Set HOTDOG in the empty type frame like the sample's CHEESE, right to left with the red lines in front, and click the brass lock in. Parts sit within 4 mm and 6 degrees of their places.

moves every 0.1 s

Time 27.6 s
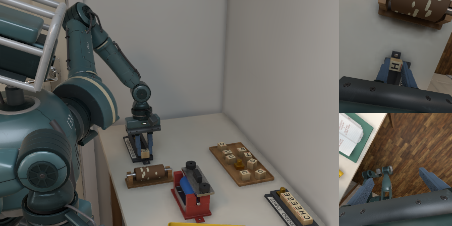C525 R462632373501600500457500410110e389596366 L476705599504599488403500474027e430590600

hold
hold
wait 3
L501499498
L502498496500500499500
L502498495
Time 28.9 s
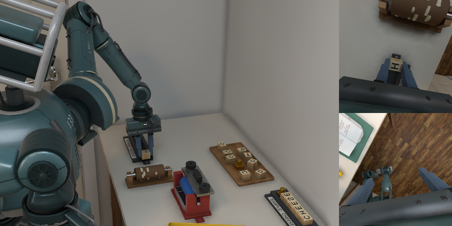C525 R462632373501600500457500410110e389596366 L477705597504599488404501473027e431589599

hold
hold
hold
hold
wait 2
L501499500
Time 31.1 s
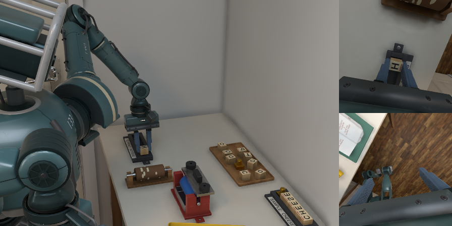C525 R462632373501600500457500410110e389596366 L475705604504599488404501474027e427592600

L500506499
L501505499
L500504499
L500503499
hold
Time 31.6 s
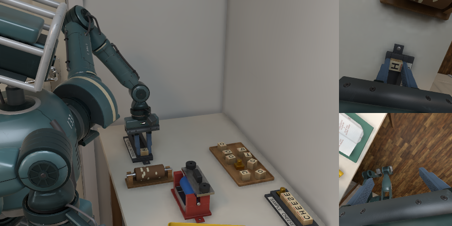C525 R462632373501600500457500410110e389596366 L475708603504599488404501474027e428593601

hold
L500501500499500499511
hold
L499501500500500500500
hold
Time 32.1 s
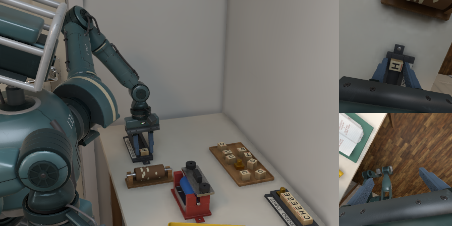C525 R462632373501600500457500410110e389596366 L476707603505599488403502474037e428593601

L499498499
L499492499
L506484501500497500500
L517478503500491500500
L529481505501483501500
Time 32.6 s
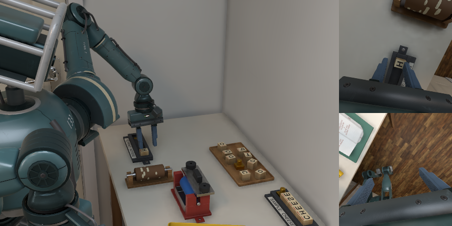C525 R462632373501600500457500410110e389596366 L481700604506599489407502464038e427591599

L539488507502474501500
L544495507501469501500e542493501
L545498508501467501500
L545500508501466502500
L545500507501466502500
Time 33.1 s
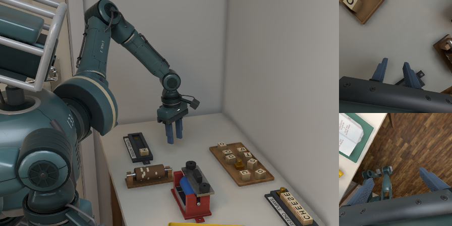C525 R462632373501600500457500410110e389596366 L502698609507600496438501422038e448588599

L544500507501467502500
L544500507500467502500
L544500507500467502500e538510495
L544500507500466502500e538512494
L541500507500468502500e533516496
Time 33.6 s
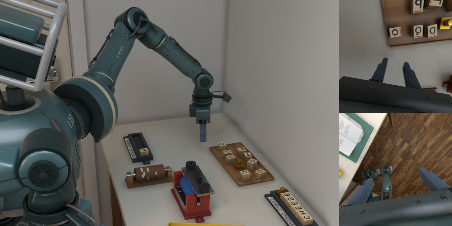C525 R462632373501600500457500410110e389596366 L529698613502600500503500400038e470593598

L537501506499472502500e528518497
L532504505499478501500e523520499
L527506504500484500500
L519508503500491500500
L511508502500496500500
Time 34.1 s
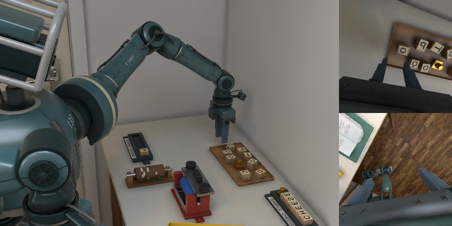C525 R462632373501600500457500410110e389596366 L542701616500600500534500406038e482604597

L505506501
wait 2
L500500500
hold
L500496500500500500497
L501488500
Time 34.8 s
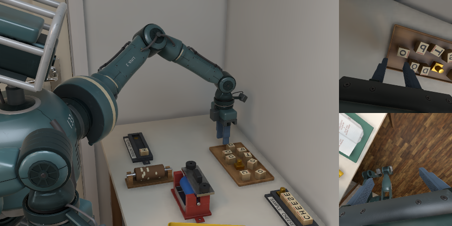C525 R462632373501600500457500410110e389596366 L544702616500600500535500406035e483605598

L508488498500501500500
L519495494500504500500
L520505494500504500500
L512510497500503500500
L503508499
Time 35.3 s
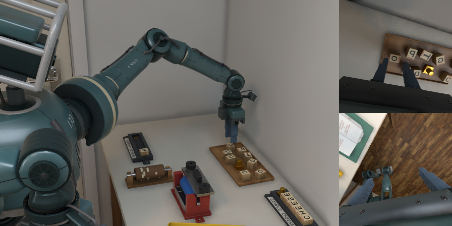C525 R462632373501600500457500410110e389596366 L551701614500600500530500405035e486610597

hold
L500501500
hold
hold
L501504502e503501498
L501508503500499500500
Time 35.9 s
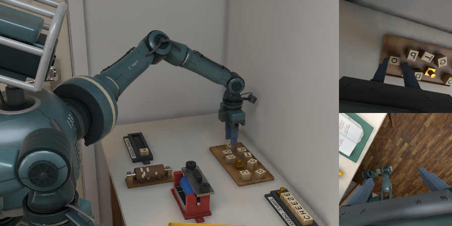C525 R462632373501600500457500410110e389596366 L551703615500600500530500405035e487611597

L501512502
L500514502500499500500
L500513501
L500509500500500500486
L500505500
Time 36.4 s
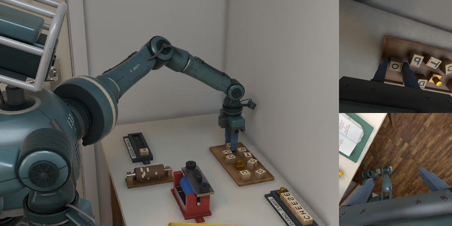C525 R462632373501600500457500410110e389596366 L551709615500600500531500405030e488615598

L500502500
hold
L500499500
L500494500
L499487499
L494477499500502500500
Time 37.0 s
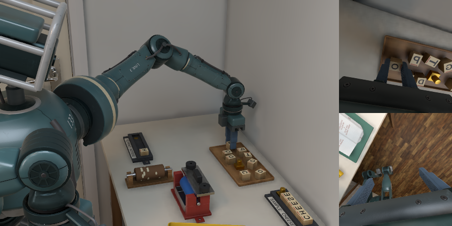C525 R462632373501600500457500410110e389596366 L551706615500600500531500405027e488614598

L486470499500505500500e486469497
L471475499500514500500e479464498
L457485499501524500500
L451494499501529500500
L451498499500530501500
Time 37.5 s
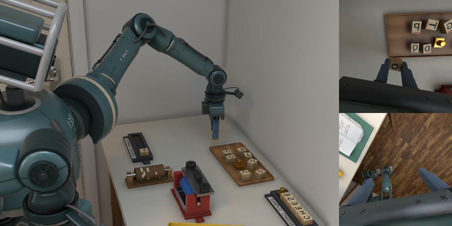C525 R462632373501600500457500410110e389596366 L534696614501600501499501400027e474596598

L452501498500531501500
L453501498501531501500e469483500
L453500498501531501500e469484499
L453500498501531501500e466487499
L453501498500531501500e464490499
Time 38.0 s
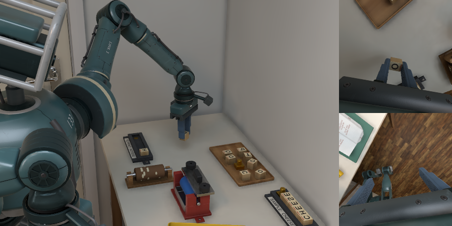C525 R462632373501600500457500410110e389596366 L508696612501600500443501418027e455588598

L452501498500531501500e463492498
L453500498500531500500e462493497
L454501498501530500500e462495496
L458504498501526501500e466498496
L463507498500521501500e474500496
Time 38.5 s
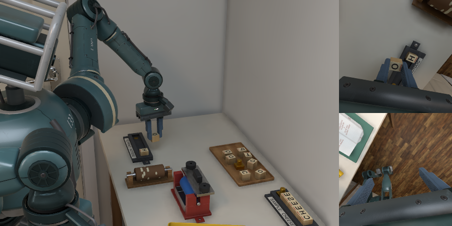C525 R462632373501600500457500410110e389596366 L482697611501600500408501461027e435585596

L472512499500514501500
L482516500500507500500
L492515500
L498510500
L500505501
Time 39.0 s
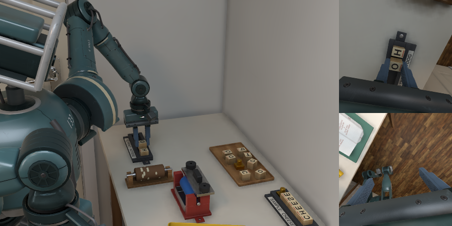C525 R462632373501600500457500410110e389596366 L474703610501600499404500474027e432587597

hold
L500500500
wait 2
L501501498
L501503497
L501504497
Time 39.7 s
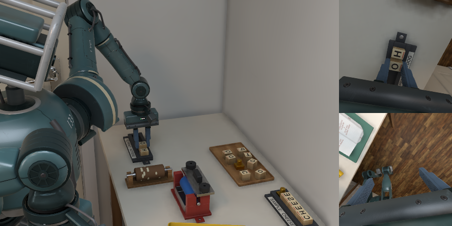C525 R462632373501600500457500410110e389596366 L474704609501600500404500473027e433587598

L500505498
L500505499
L500505499
L500504499
L500504499
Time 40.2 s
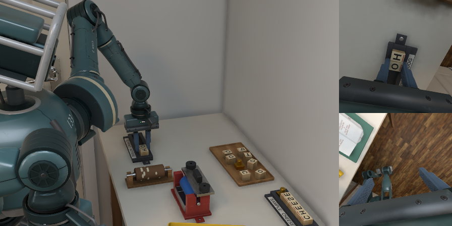C525 R462632373501600500457500410110e389596366 L474707609501600500404500473027e435588599

hold
hold
L501501499500500500510
L501501499500500500508
hold
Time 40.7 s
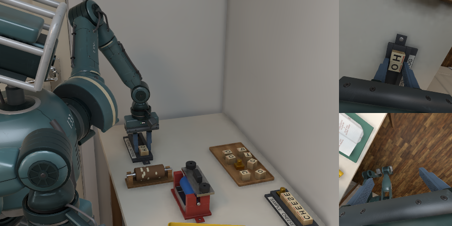C525 R462632373501600500457500410110e389596366 L474708608500600500404500473035e436588599

L500500500
hold
L500496501
L500490500
L509483499500498500500
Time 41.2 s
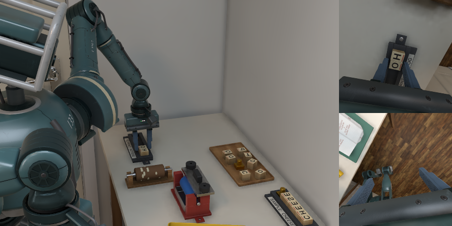C525 R462632373501600500457500410110e389596366 L474705608500600500404500473035e435587598

L521479497500495500500
L535483496499488500500
L547491495498480500500
L552497493498476499500e538506505
L553499493498475499497e539507504
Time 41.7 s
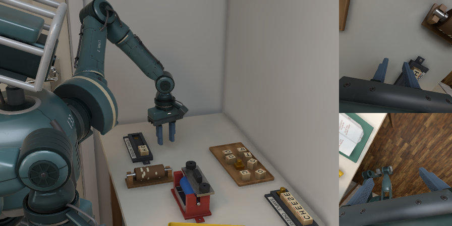C525 R462632373501600500457500410110e389596366 L497699606501600498417500444035e445587599

L553499493498474499500e537510504
L554500493498474498500e535512503
L553500494498474498500e534513501
L553500494499474498500
L553500494499474498500
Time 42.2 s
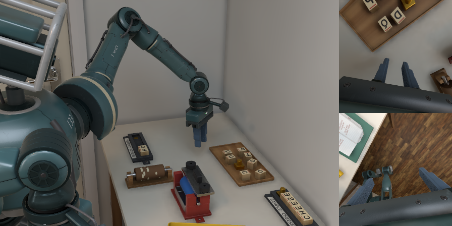C525 R462632373501600500457500410110e389596366 L524699603504600497450500414032e465594600

L553499494499474497500
L553499494499474497500
L553500494499475498500e532523495
L549501494500477498500
L544502494500480498500
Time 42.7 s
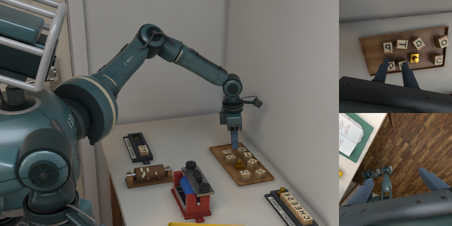C525 R462632373501600500457500410110e389596366 L555699601509600500499500400032e482606599

L537503495500486498500
L529506497500491498500
L519508497500496499500
L510508498
L505505499500500499500
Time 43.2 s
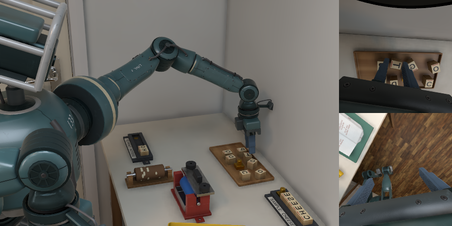C525 R462632373501600500457500410110e389596366 L566703600510600501511500401032e492615595

hold
hold
hold
L498503498
L497507497
L498510498
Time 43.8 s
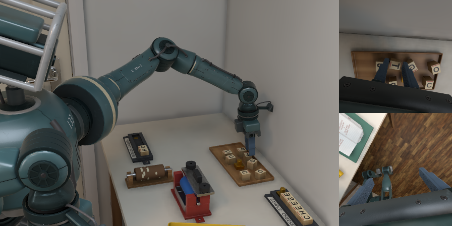C525 R462632373501600500457500410110e389596366 L565704599510599501511500401032e492616595

L499511499
L500510500
L500508500
L497504500
L495501499500500500490
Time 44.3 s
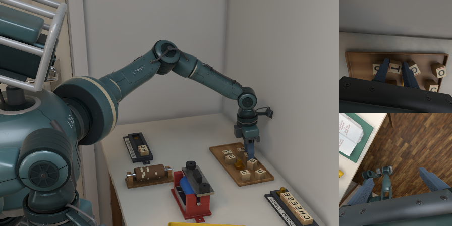C525 R462632373501600500457500410110e389596366 L565709599510599501511500401032e493618595

L496500499
hold
hold
L500499500
L500493501
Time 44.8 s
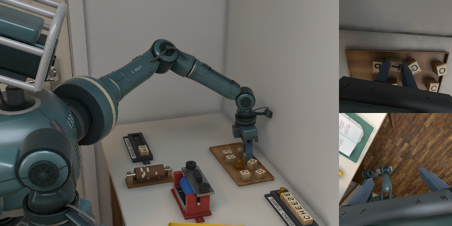C525 R462632373501600500457500410110e389596366 L564708598510599501511500401027e492617596

L498485501e496491501
L491476502500498500500e491477500
L481470503500495500500e485467500
L468475507500486500500
L455487511500477501500
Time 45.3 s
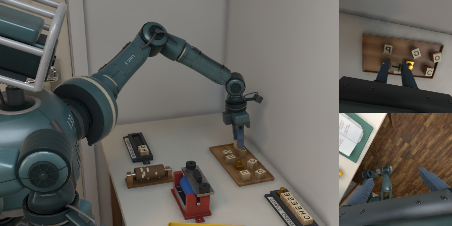C525 R462632373501600500457500410110e389596366 L553696600511599503526500404027e484604596

L448496512499471501500
L446500512499468501500
L445501512500468501500e481467487
L446501512500468501500e484469484
L446500512500468500500e483475486
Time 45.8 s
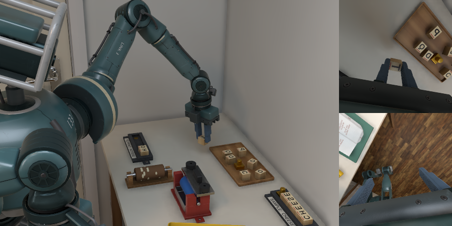C525 R462632373501600500457500410110e389596366 L523696606507599508576500435027e472586591

L447500512500468500500e480480491
L447500511500469501500e478485495
L446501511499469501500e481486493
L446501511499468500500e485487491
L447500511500468500500e485489493
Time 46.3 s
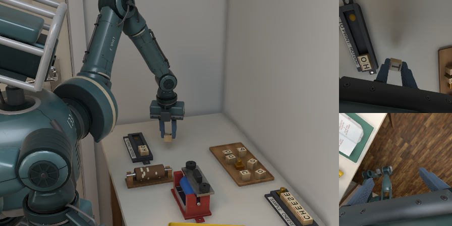C525 R462632373501600500457500410110e389596366 L493696612502599510600499491027e461576586

L449502510500471501500e482493498
L452505510500474501500
L462510508500482501500
L473516505500490501500
L485517503
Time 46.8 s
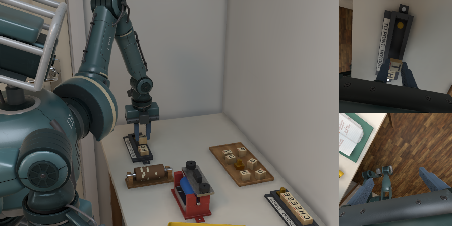C525 R462632373501600500457500410110e389596366 L473700615497599510597500526027e455576588

L494513502500499500500
L499508501
hold
hold
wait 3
L500501499
